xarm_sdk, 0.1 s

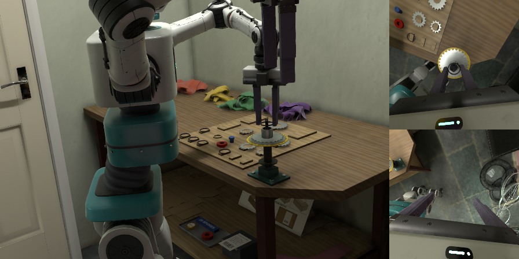R 333 -425 460, 0 0 -100, 0 -100 0, 128. L 410 90 189, -1 1 -100, 88 -47 -1, 40. Base. Camera 135 -1299 650, 4 95 -32, 99 -6 -8
right.set_servo_cartesian([332.7, -425.3, 460.3, 179.9, -0.1, 0.0])
right.set_gripper_position(850)
left.set_servo_cartesian([409.8, 89.8, 188.5, -179.3, -0.1, 62.0])
left.set_gripper_position(262)
base.move(0.0, 0.0, 0.0)

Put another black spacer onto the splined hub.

right.set_servo_cartesian([332.7, -425.6, 460.4, 179.9, -0.1, 0.0])
left.set_servo_cartesian([409.5, 90.1, 180.9, -179.5, -0.1, 62.0])
left.set_gripper_position(201)
base.move(-0.1, 0.0, 0.0)
